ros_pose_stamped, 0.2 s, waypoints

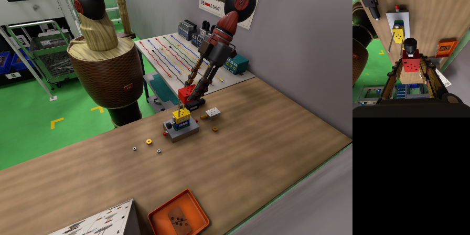R 648 40 292, -12 -48 -87, 96 -27 1, 45. Base. Camera 937 -314 650, -48 46 -74, 69 72 0
pose: {position: {x: 0.6479, y: 0.0397, z: 0.2919}, orientation: {x: 0.773, y: 0.581, z: -0.200, w: 0.159}}
gripper: {position: 0.0452}
base: {forward: 0.0000, left: 0.0000, turn_left: 0.000}

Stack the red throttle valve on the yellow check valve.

pose: {position: {x: 0.6071, y: 0.0522, z: 0.2958}, orientation: {x: 0.773, y: 0.580, z: -0.203, w: 0.158}}
gripper: {position: 0.0344}
